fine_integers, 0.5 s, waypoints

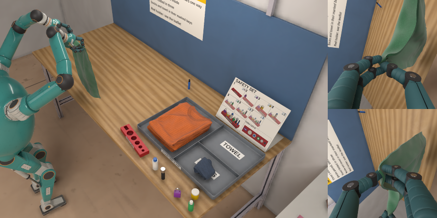R 542 -86 481, 68 17 -71, -73 9 -68, 0, tips 0 -6 143, 12 7 145, -12 7 145. L 541 97 485, 69 -13 -71, -71 -28 -64, 0, tips 0 5 143, 12 -9 146, -12 0 143. Base. Camera -39 -1733 1488, 43 59 -68, 80 -60 -1
54153,-8639,48147,-16880,17344,-5074,0,0,-613,14294,1152,728,14453,-1151,686,14465,54088,9746,48496,-20506,16257,-9495,0,0,481,14317,1151,-875,14632,-1152,9,14261,0,0,0

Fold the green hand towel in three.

54088,-8527,48097,-16865,17334,-5081,0,0,892,13455,1152,-493,13872,-1151,-556,13912,54061,9861,48514,-20508,16254,-9500,0,0,-1105,13399,1151,873,13802,-1151,571,13909,-574,-2162,125
